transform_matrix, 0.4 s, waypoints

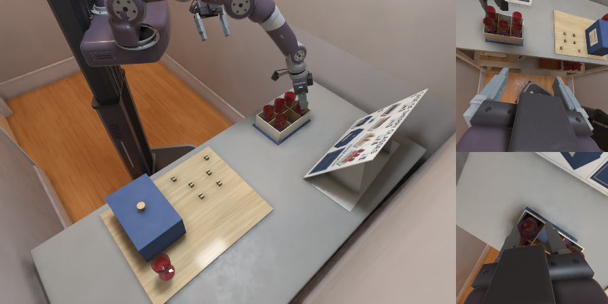R 644 -209 123, 34 -9 -94, -23 -97 1, 55. L 318 10 300, 22 -65 -73, -90 -43 11, 94. Base. Camera 226 -984 845, 9 61 -79, 99 -13 1
right matrix: 0.913 -0.230 0.336 0.644 -0.214 -0.973 -0.086 -0.209 0.347 0.007 -0.938 0.123; gripper: 0.055
left matrix: 0.383 -0.897 0.219 0.318 -0.631 -0.428 -0.647 0.010 0.675 0.110 -0.730 0.300; gripper: 0.094
base: 0.000 0.000 0.000

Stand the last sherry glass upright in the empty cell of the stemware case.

right matrix: 0.897 -0.295 0.329 0.548 -0.275 -0.955 -0.108 -0.341 0.347 0.006 -0.938 0.138; gripper: 0.068
left matrix: 0.382 -0.897 0.221 0.317 -0.631 -0.428 -0.647 0.009 0.675 0.108 -0.730 0.301
base: 0.000 0.000 0.001
